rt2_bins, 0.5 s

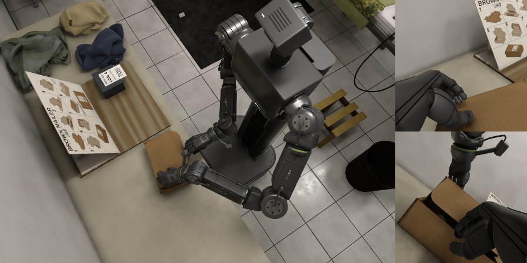R 385 15 906, 54 0 -84, 84 -12 53, 19, tips 13 24 105, 17 56 106, 3 54 105, -10 56 102, -23 57 92. L 530 33 949, -4 -47 -88, -100 8 0, 20, tips 13 -24 104, 17 -56 105, 3 -56 106, -10 -56 102, -23 -58 92. Base. Camera 601 325 2189, -21 -28 -94, -85 53 3

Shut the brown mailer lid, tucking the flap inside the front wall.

0 143 125 125 125 118 128 191 128 128 128 128 128 128 128 130 128 128 128 128 128 128 128 122 127 122 128 128 124 180 127 129 128 128 128 128 128 128 128 128 128 128 128 128 128 128 128 128
